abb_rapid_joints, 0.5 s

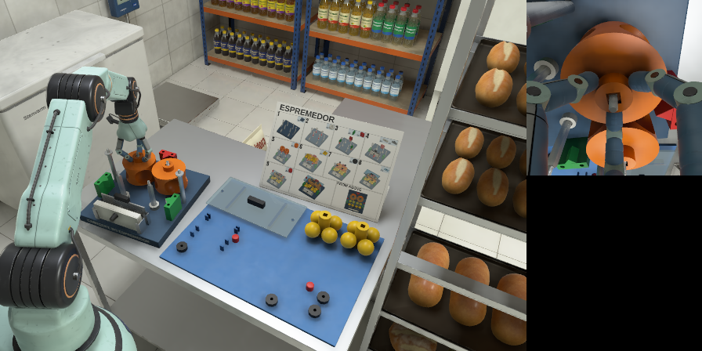R joints -30 49 67 -4 57 62, 528 322 128, 0 1 -100, 87 -49 -1, 35, tips 0 -25 146, 21 12 146, -23 14 145. Torso joints 273. Base. Camera -236 -592 1022, 65 37 -66, 50 -87 1
MoveAbsJ [-30.3,48.9,67.4,-4.3,56.7,61.9], vmax, fine, tool0;
g_MoveTo 35.1;
Set_thumb [0.0,-25.4,145.9];
Set_index [21.4,11.7,145.7];
Set_middle [-23.2,13.5,145.3];
Set_torso [273.3];
Set_base [0.0,0.0,0.0];

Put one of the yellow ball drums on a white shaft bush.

MoveAbsJ [-30.4,47.9,67.4,-4.3,57.8,61.9], vmax, fine, tool0;
g_MoveTo 43.8;
Set_thumb [0.0,-30.2,147.0];
Set_index [26.3,14.9,146.7];
Set_middle [-25.8,14.5,146.3];
